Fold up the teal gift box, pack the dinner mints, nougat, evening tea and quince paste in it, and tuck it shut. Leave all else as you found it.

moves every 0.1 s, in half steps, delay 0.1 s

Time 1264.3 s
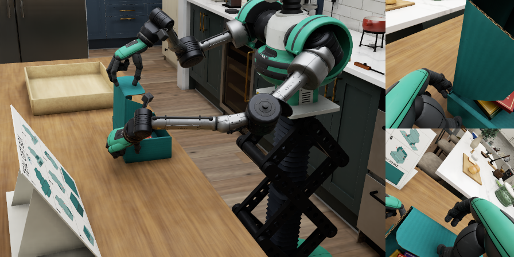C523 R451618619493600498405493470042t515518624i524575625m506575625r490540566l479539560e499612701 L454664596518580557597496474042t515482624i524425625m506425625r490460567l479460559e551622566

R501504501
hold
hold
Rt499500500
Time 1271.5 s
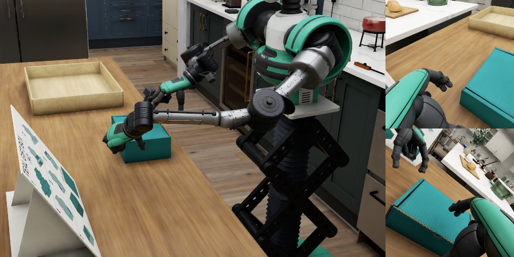C523 R482646638479598493407478471096t515489623i524606624m506605626r490540566l479539559e506624733 L458651583518581556596498472078t515500624i524406626m506406625r490460567l479460559e556616558

R501464550503500489500 L536450482
R500476534503500492500 L523464489
R500488517 L511482494
hold
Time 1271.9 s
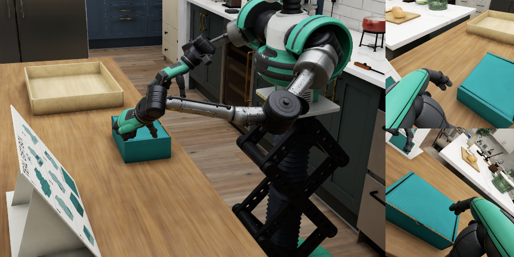C523 R482640647487599495406486470096t515488623i524606624m506606626r490540566l479539559e507621739 L465642580518581556596498472080t515501624i524406626m506406625r490460567l479460559e561615553

hold
hold
hold
hold
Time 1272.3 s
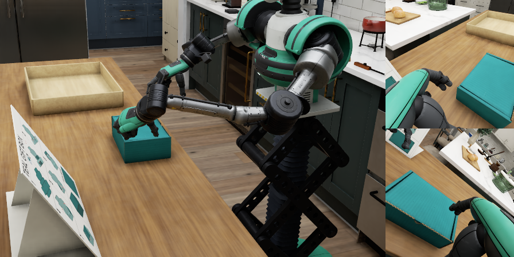C523 R482640648487599496406486470096t515488623i524606624m506606626r490540566l479539559e507621739 L465642579519581556596498471080t515501624i524406626m506406625r490460567l479460559e561615553

hold
hold
hold
hold
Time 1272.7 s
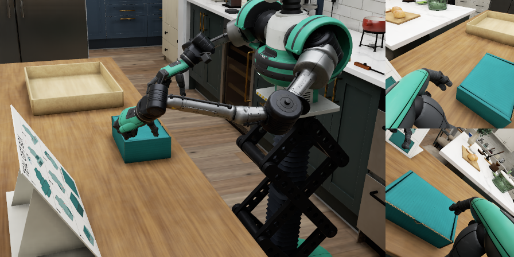C523 R482640648487599496406486470096t515488623i524606624m506606626r490540566l479539559e507621739 L465642579519581556596498471080t515501624i524406626m506406625r490460567l479460559e561615553

hold
hold
hold
hold
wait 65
done
